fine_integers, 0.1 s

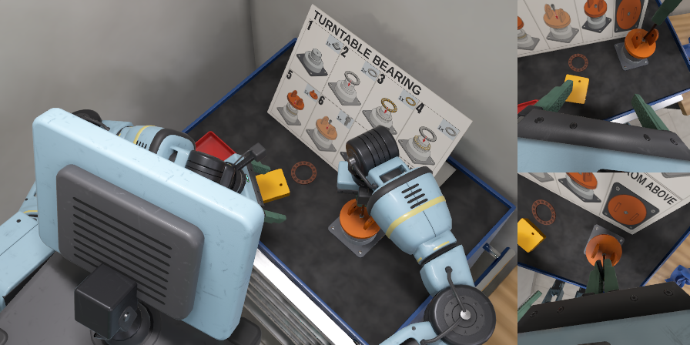R 490 -166 143, 1 -2 -100, 42 -91 2, 5. L 416 9 122, 44 -41 -80, -68 -74 0, 106. Base. Camera -36 -322 1332, 35 28 -89, 53 -85 -6
49028,-16551,14327,30453,6780,114,462,41605,929,12197,25917,-10096,8586,10638,0,0,0

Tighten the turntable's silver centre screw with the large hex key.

48854,-16451,14266,27750,14324,23,37,41596,933,12182,25929,-10101,8560,10638,-2,2,0
